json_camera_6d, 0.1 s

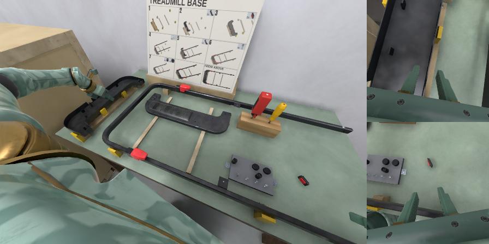R 473 250 314, 2 18 98, 100 2 -2, 40. L -450 -146 739, 16 26 95, 92 30 -24, 36. Base. Head 32 50. Camera 554, 0 -64 -77
{"right": {"position": [0.473, 0.250, 0.314], "rotation": [0.023, -0.984, 0.178, 1.000, 0.019, -0.025], "gripper": 0.040}, "left": {"position": [-0.450, -0.146, 0.739], "rotation": [0.344, -0.920, 0.190, 0.925, 0.296, -0.239], "gripper": 0.036}, "base": [0.000, 0.000, 0.000], "head": [0.560, 0.873]}

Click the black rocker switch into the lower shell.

{"right": {"position": [0.473, 0.250, 0.314], "rotation": [0.023, -0.984, 0.178, 1.000, 0.019, -0.025], "gripper": 0.040}, "left": {"position": [-0.439, -0.145, 0.728], "rotation": [0.336, -0.920, 0.200, 0.928, 0.288, -0.237], "gripper": 0.036}, "base": [0.000, 0.000, 0.000], "head": [0.558, 0.873]}
